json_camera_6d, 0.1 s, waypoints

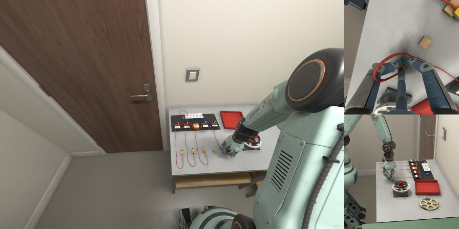R 334 226 694, 0 68 73, -5 -73 68, 5, tips 0 -7 146, 11 6 147, -11 6 147. Base. Camera 688, 0 -68 -74
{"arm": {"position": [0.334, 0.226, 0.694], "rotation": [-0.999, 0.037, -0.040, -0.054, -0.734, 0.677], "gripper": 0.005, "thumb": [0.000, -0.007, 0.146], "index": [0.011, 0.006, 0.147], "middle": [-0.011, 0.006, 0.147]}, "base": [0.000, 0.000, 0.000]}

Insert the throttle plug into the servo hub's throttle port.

{"arm": {"position": [0.334, 0.222, 0.696], "rotation": [-0.998, 0.040, -0.038, -0.055, -0.725, 0.687], "gripper": 0.000, "thumb": [0.000, -0.006, 0.145], "index": [0.010, 0.006, 0.147], "middle": [-0.010, 0.006, 0.147]}, "base": [0.000, 0.000, 0.000]}
